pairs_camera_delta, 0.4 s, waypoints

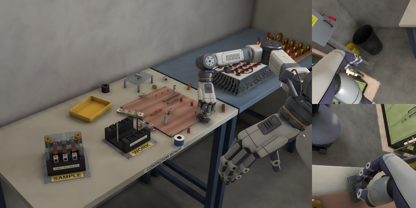R 215 38 1642, -16 78 60, 20 62 -76, 10, tips 15 34 124, 24 59 125, 7 60 125, -10 40 63, -21 39 56. L 197 137 784, -3 86 51, 99 -6 16, 96, tips 15 12 123, 21 -106 124, 4 -106 125, -13 -107 122, -28 -104 102. Base. Camera 904, 3 -86 -51

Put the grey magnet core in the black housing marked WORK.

R: position x=-45 y=-29 z=-43 rotation rx=-3.4 ry=+12.5 rz=+8.6 grip=-10 thumb thumb_x=+2 thumb_y=+12 thumb_z=-4 index index_x=-1 index_y=-6 index_z=-2 middle middle_x=+0 middle_y=-6 middle_z=-2 ring ring_x=+0 ring_y=+0 ring_z=-4 little little_x=+0 little_y=+1 little_z=-4 | L: position x=+0 y=+0 z=+0 | base forward=+0 left=+0 turn_left=+0.0
